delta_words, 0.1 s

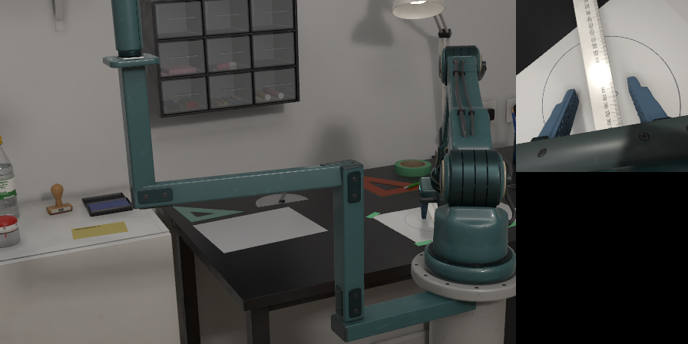R 432 613 1697, 5 82 56, 100 -1 -9, 63. Camera 630, -1 27 96, 100 5 0

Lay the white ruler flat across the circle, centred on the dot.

R left 1 up 3 near 1 tipaway 0 open 1
